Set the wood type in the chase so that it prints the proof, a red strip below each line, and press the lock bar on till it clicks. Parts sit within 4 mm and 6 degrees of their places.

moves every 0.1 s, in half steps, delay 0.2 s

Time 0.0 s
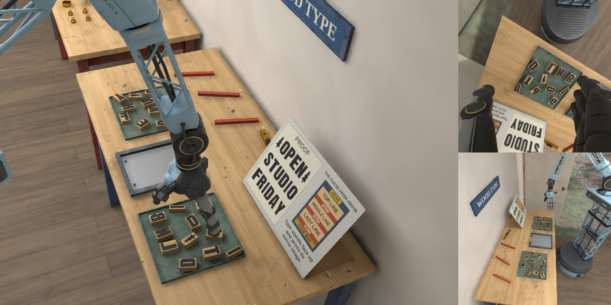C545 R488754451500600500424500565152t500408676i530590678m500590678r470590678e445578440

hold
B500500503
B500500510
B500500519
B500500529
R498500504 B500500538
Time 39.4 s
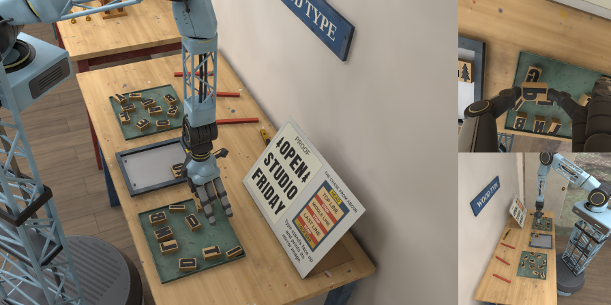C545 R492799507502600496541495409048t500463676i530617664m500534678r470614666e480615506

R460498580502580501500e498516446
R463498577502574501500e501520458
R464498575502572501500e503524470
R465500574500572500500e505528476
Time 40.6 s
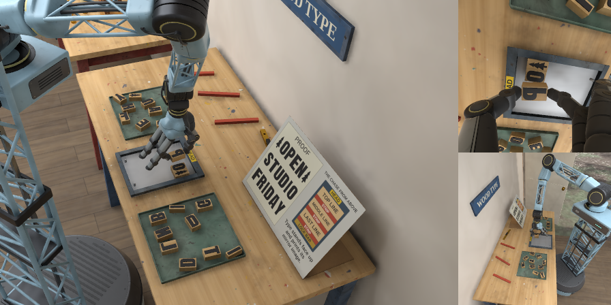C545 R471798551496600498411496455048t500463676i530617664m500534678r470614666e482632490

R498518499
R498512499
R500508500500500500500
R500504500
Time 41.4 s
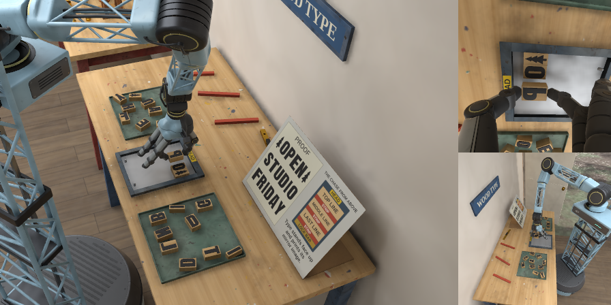C545 R470803552496600498409496458048t500463676i530617664m500534678r470614666e483637490

hold
R498508499504502498500
R497520498507504498500
R498530496
R500532497
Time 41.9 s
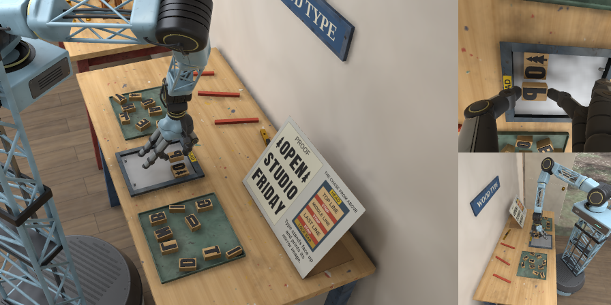C545 R470804552497600500409497459048t500463676i530617664m500534678r470614666e483640488

R500522500
R501512498
R502504494
R502502494
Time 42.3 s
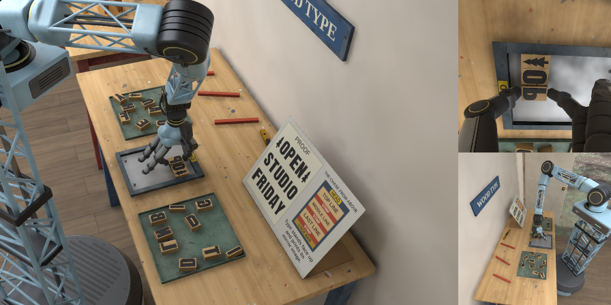C545 R470810551497600501408498460048t500463676i530617664m500534678r470614666e484645487

hold
hold
R500500500
hold
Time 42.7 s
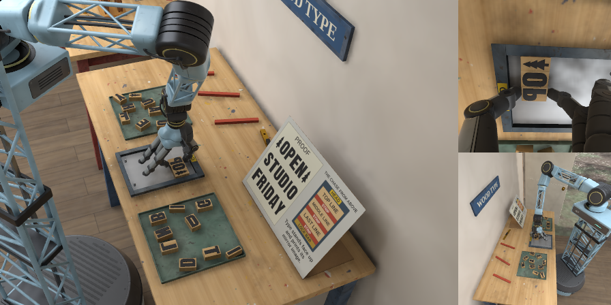C545 R470811550497600501408498460048t500463676i530617664m500534678r470614666e484645487

Ri500502498m500498500r500504497
R500500500t500501500i500501499m500499500r500502499
Rt500499500i500501500m500501500r500501500
Rr500499501
R500496500t500498500m500501500
R500478500i500501500m500501500
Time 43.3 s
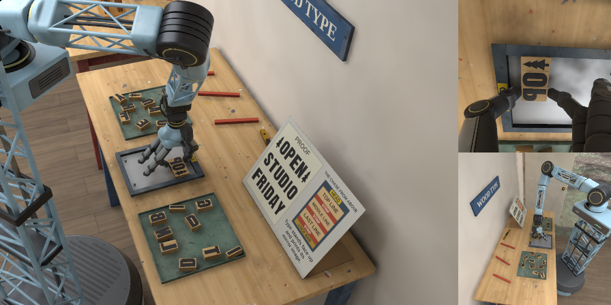C545 R470811550497600501408498460050t500462676i530615665m500535678r470616665e484645487

R499460502500496500500t500497500i500501500m500502500e494462498
R493452510500480500500t500498500i500503498m500503500r500503498e495450516
R483456520500460500500i500505496r500506495e499448544
R476472532499438502500i500506495r500507494e506456569
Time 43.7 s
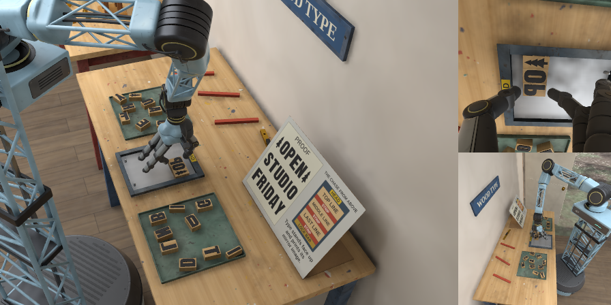C545 R469802552498600501413498451054t500460676i530618663m500537678r470616664e483638488

R471490539499424502500i500505496r500505495
R473498540500418500500i500503497r500505496
R470498540500416500500i500502498r500505496
R469496539498416499500i500503497r500508493e499478602
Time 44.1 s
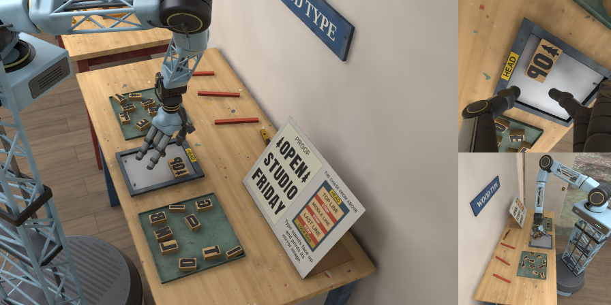C545 R464800560498600499454498411055t500460676i530622660m500538678r470619662e484630505

R469496542498416499500r500505496e495480601
R469498542500416500500e491480600
R470498540499418502500i500505496e487480602
R470498540500418500500e482480601
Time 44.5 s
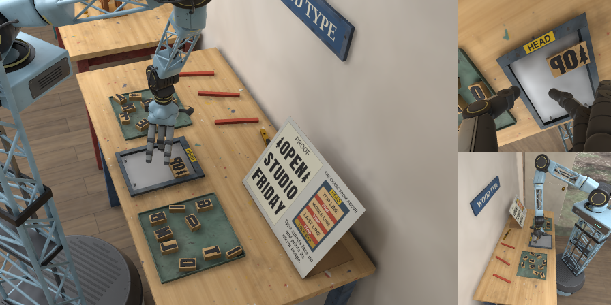C545 R458799567499600498508498400055t500460676i530621660m500538678r470624657e483626526

R469498539500416500500i500503497e477482602
R469498539498416499500e471482603
R470496540498418499500e467482598
R470496540500418500500e464482593
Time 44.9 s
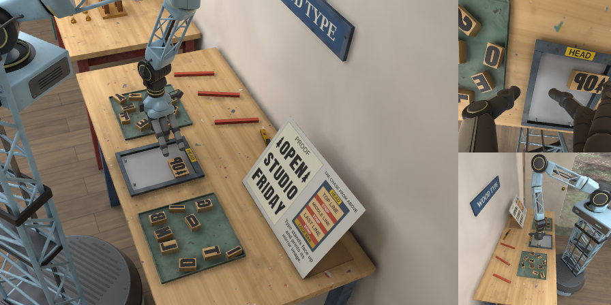C545 R450799577502600497571497430055t500460676i530625656m500538678r470625657e479622548

R469498539500416500500e461484593
R471498539500416500500e455486594
R471498539500418500500e453486587
R470496540501418498500e449486582
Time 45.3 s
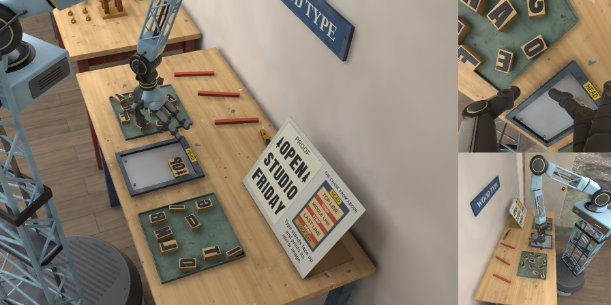C545 R444798586503600499599497486055t500460676i530625656m500538678r470625657e470618568

R469496539500418500500e449488579
R470498537500418500500e447488575
R471498539500418500500e446490569
R474498535500426500500e450492560
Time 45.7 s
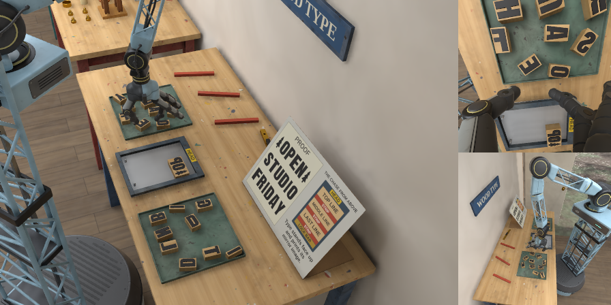C545 R438798593503600501592497540055t500460676i530625656m500538678r470625657e459616585

R477498531500438500500e459494549
R486510519502460501500e476508532
R493520510502480501500e494518518
R498518503e504520505
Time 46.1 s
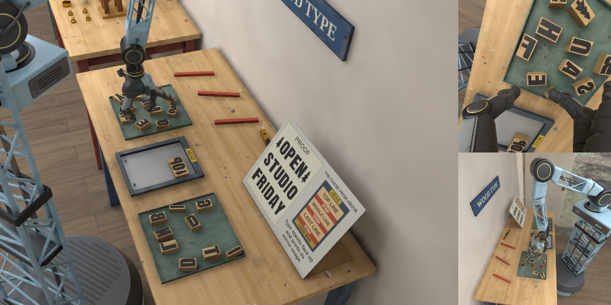C545 R433799600502600503563497578055t500460676i530625656m500538678r470625657e451615595

R500510500e504512501
R498506499e503508500
R500504500500500500500e503504500
Re503502500
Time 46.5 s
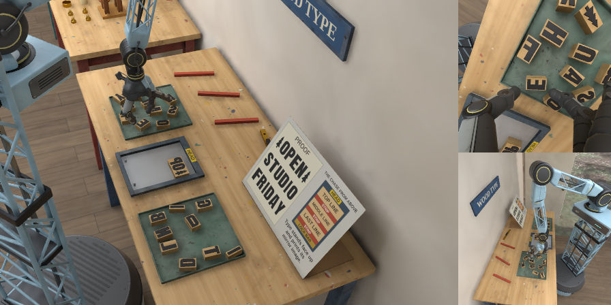C545 R433801600502600503562497579055t500460676i530625656m500538678r470625657e451618596

hold
hold
hold
R502512504
R504524508
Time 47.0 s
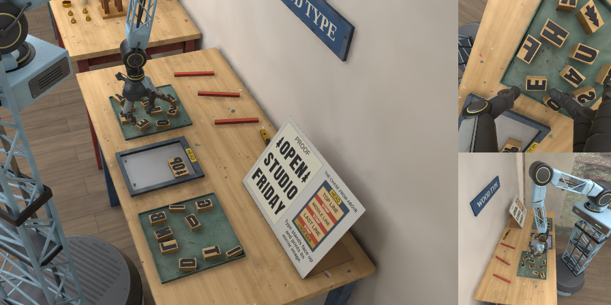C545 R433802600502600503561497579055t500460676i530625656m500538678r470625657e452619596

R504532508
R502534504
R501532498
R501524498
